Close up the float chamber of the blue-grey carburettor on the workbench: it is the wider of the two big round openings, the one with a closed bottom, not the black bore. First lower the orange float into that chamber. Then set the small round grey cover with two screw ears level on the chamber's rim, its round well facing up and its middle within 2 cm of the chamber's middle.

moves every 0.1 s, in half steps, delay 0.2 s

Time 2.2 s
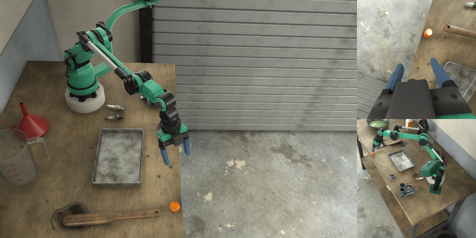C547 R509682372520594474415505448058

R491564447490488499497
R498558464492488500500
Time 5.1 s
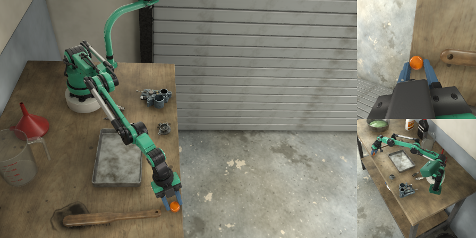C547 R510708355530593476409520463028

R500492498500500500495
R502474498
R502464498
R502460498
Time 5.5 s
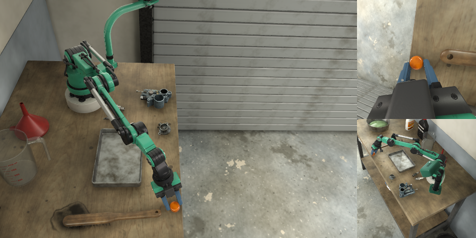C547 R510707355530593476409520463028

R500470498
R500486500
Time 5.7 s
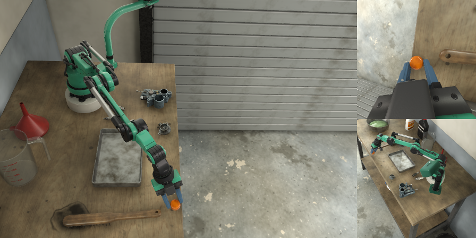C547 R510702354530593476409520463028

hold
R500500500
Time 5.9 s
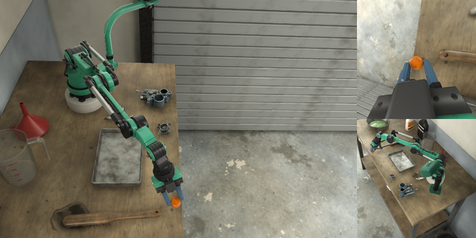C547 R510699354530593476409520463028

hold
R500496506500498500500
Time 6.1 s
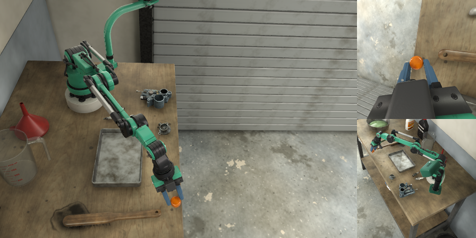C547 R510699354530593476409520463028

R499488522500496500500
R498482534500496502500
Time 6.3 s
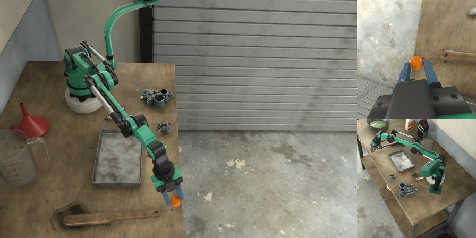C547 R510699355530593477409520463028

R497476550498492502500
R496468572498488502500
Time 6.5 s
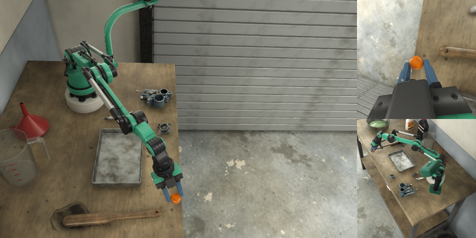C547 R510697358530593477410519461028

R493466590498484502500
R494470600498482502500
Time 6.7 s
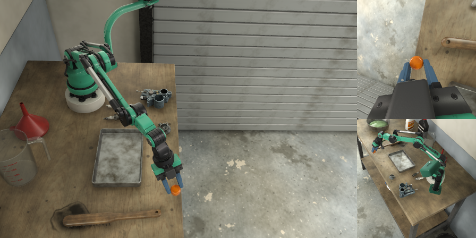C547 R510694366530592477412518457028

R494476600498480500500
R492482600496478500500
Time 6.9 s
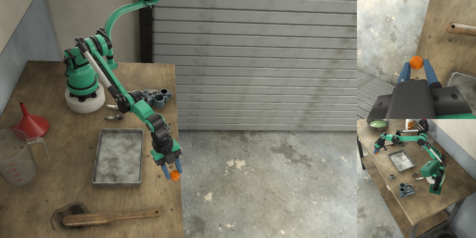C547 R509690377531592478415517451028

R492486602496478502500
R490490606496476502500
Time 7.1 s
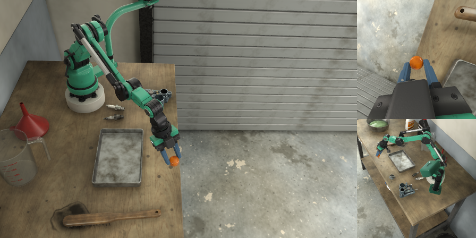C547 R508688387533592479419517444028

R486496601496474502500
R484500601496472502500
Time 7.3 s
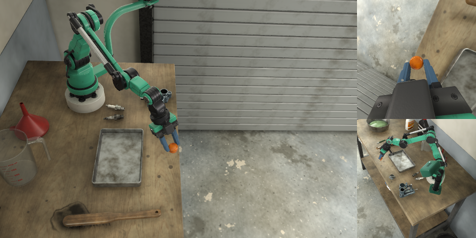C547 R507687399535592480424515437028

R482500601494470502500
R480498601494470500500
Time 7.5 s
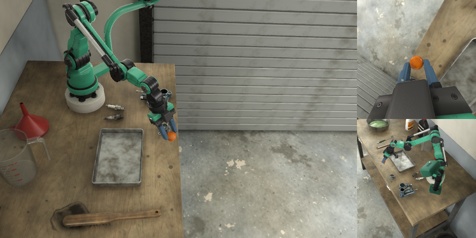C547 R505687410536592482431513429028

R480498601494468500500
R482500595494466500500
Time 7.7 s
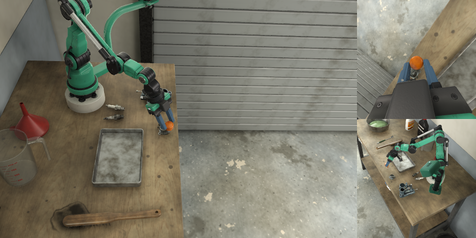C547 R502687422538591483439511421028

R483500591494464500500
R485500587494466500500
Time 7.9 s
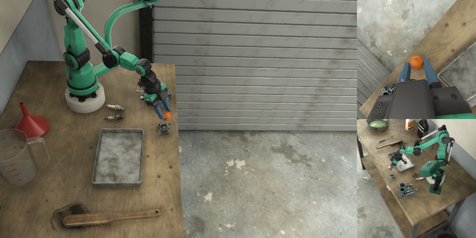C547 R500687432540591486450509414028

R487502579494466498500
R487504577494464498500
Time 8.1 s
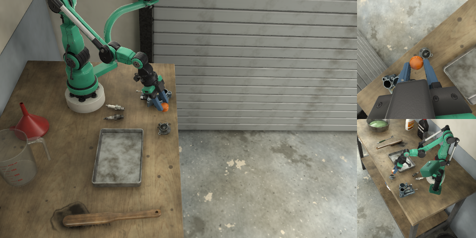C547 R498687441542590489461507408028

R486506571494466498500
R486510561494470498500
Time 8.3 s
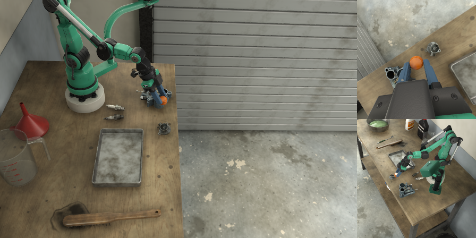C547 R497687450544589492474505404028

R489512549496476498500
R494512536498482500500
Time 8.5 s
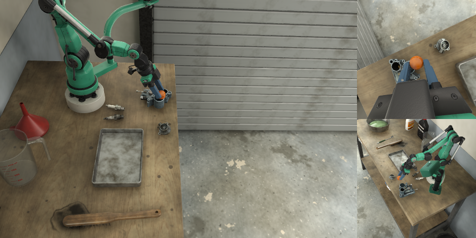C547 R495688457546589495485502401028

R497508522498488500500
hold
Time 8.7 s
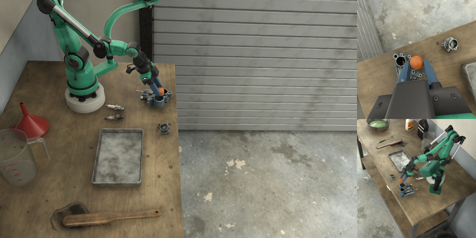C547 R494690461546589497492501400028

R500502502
hold
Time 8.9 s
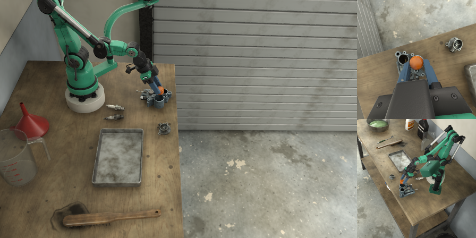C547 R494690462546589498494501400028

hold
R502516498
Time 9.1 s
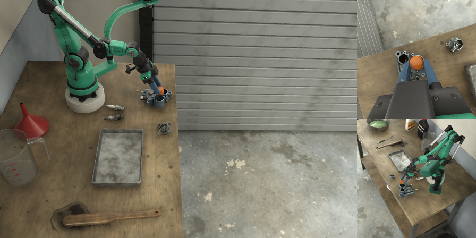C547 R494690462546589498494501400028

R502530498
R502532500
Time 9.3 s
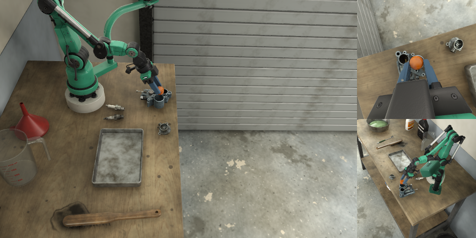C547 R494692462546589498494501400028

R500526500
R500522500
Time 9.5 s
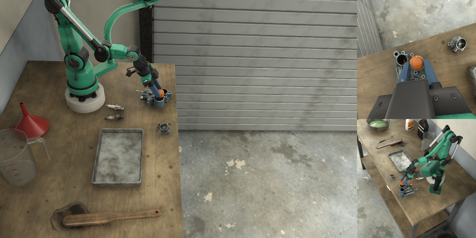C547 R495695462546589498494501400028

R498518500
R498510500
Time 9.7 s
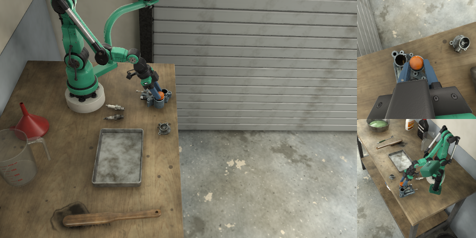C547 R495698462546589498494501400028

R500504500
R502502500
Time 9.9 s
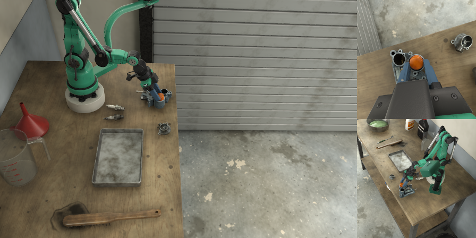C547 R494699462546589498494501400028

hold
hold
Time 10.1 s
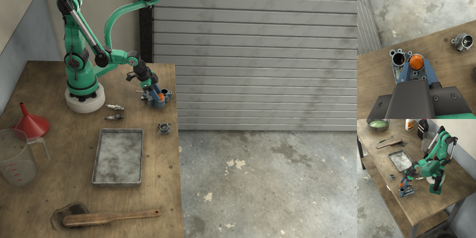C547 R494699462546589498494501400028

R500502500502500506500
R500502500501500512500
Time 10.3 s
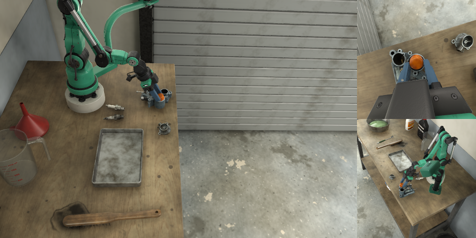C547 R494699462546589498494501400028

R500502500501500516500
R500502500501500520500
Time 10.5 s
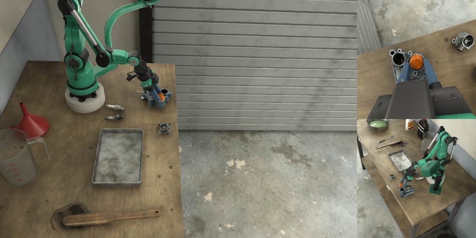C547 R494699462542591499494501400028

R500500500501500516500
R500500500501500510500
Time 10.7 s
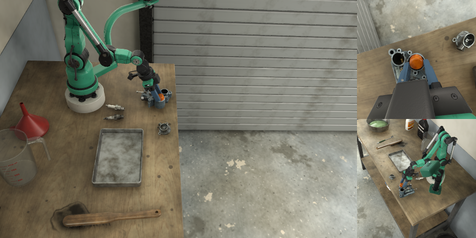C547 R494700462535593499494501400028

R500500500502500506500
hold
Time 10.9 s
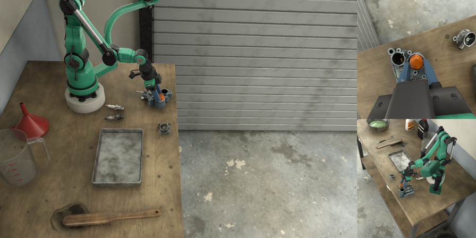C547 R494700462532595499494501400028

hold
R500500500500500500512
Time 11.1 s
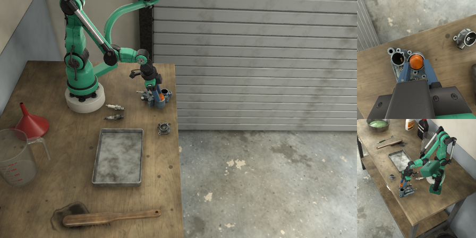C547 R494700462530595500494502400028

hold
hold
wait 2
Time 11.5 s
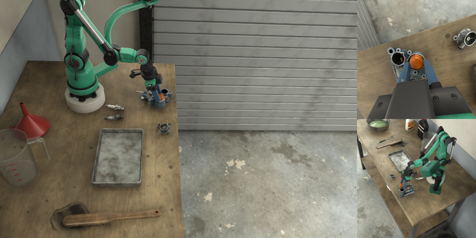C547 R494700462530595500494502400040

hold
hold
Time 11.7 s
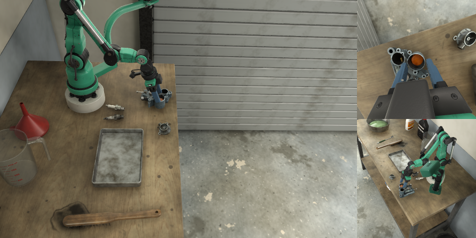C547 R494700462530595500494502400040

hold
R500474494500502498510
R501450482502506498515
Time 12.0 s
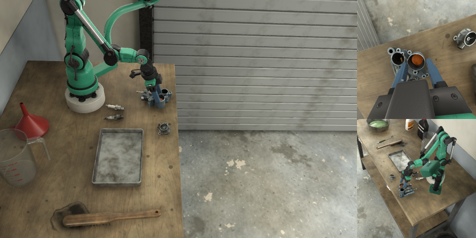C547 R494700462530595500494502400040

R503452452508516496500
R509466422514526495500
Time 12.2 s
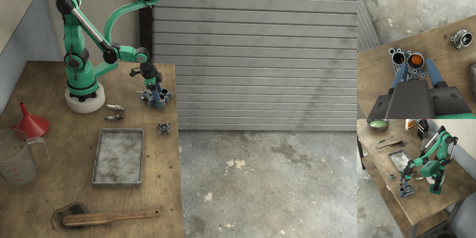C547 R494694460531595500492502400040

R512486407517528491500
R510504402515528491500
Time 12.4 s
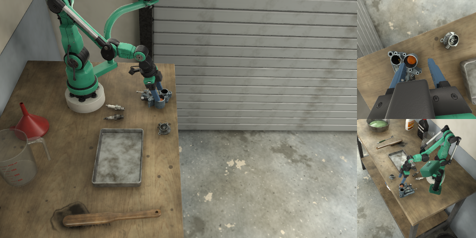C547 R495690452533594502483508402055

R509526412513524491500
R506540430508518492500
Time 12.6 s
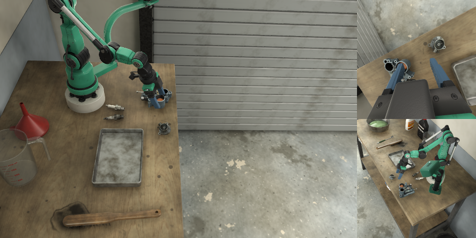C547 R496690441537593504473515405055

R503538448504514496500
R502526470502510498500
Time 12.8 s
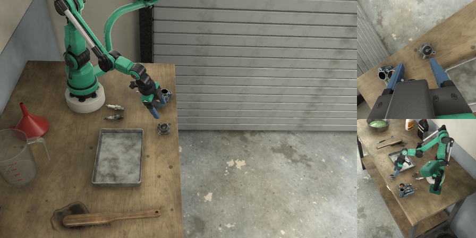C547 R497695433540592505467519408055

R501514486
R500504494
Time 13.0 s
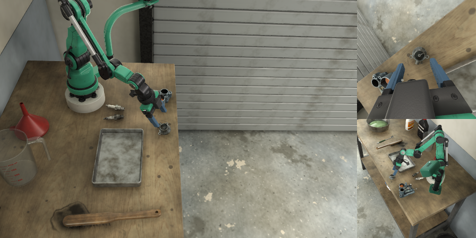C547 R497698430541591504464520409055

R500500500500500500500
hold
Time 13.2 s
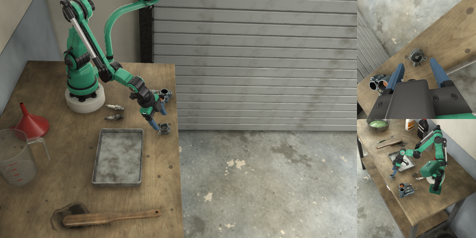C547 R497698429541591504463521409055

R500500500
hold
R504510500500500500493
R512530503500498500500
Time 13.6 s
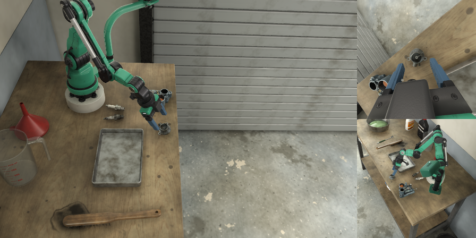C547 R497698429541591504463521409055

R514540505500498500490
R512538505
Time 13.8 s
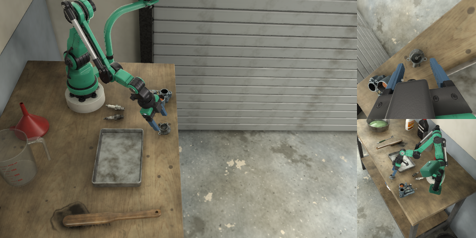C547 R499701429541591504464521409049

R510528503
R506516502
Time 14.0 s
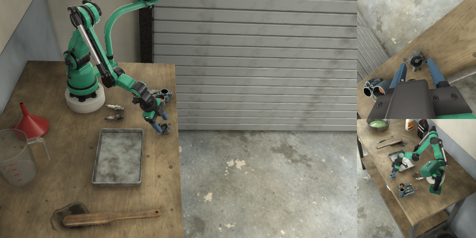C547 R500706430541591504464521409045

R502508500
hold
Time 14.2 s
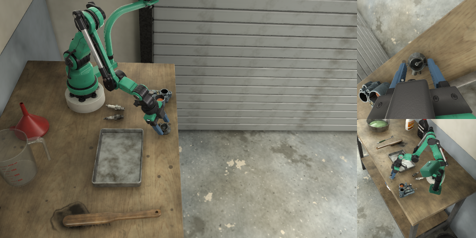C547 R501708430541591504464521409045

R500500500
R500500500500500500481
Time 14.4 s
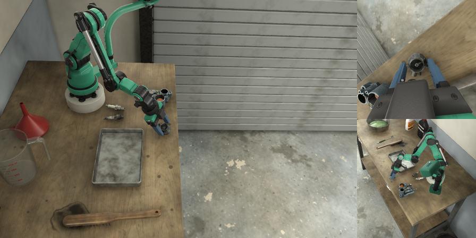C547 R501708430541591504464521409045

hold
hold
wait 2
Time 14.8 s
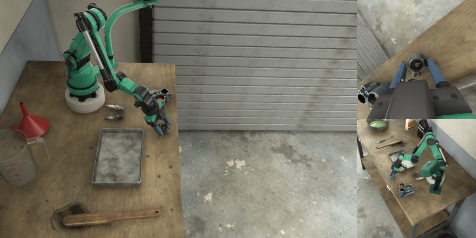C547 R501708430541591504464521409041

hold
R500496500
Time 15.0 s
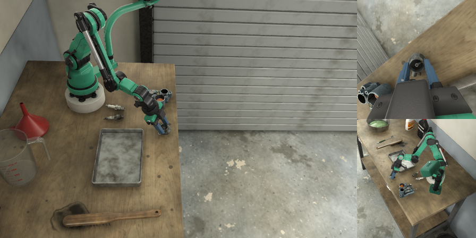C547 R501708430541591504464521409030

R500482500500500500494
R500466500
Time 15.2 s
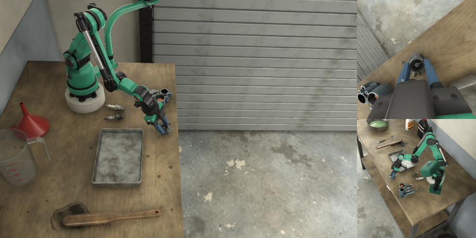C547 R501708430541591504464521409030

R500460502
R500464502
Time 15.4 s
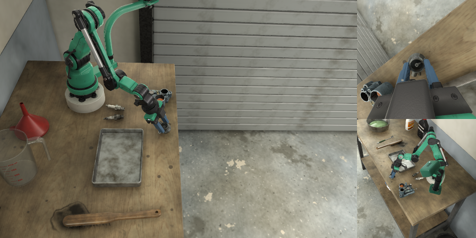C547 R501704430541591504464521409030

R500478500
hold
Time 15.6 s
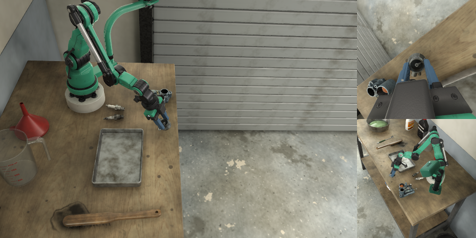C547 R501700430541591504464521409030

hold
R500500500
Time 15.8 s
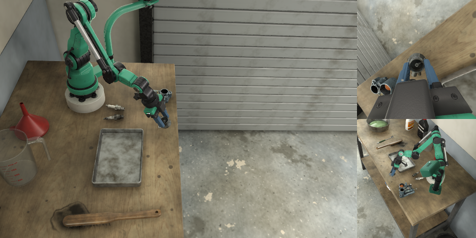C547 R501699430541591504464521409030

R500496502
R499480516498496502500
R496462534496492504500
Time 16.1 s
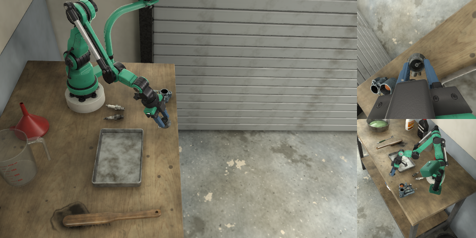C547 R501699430541591504464521409030

R491448552494486506500
R488444567492482508500
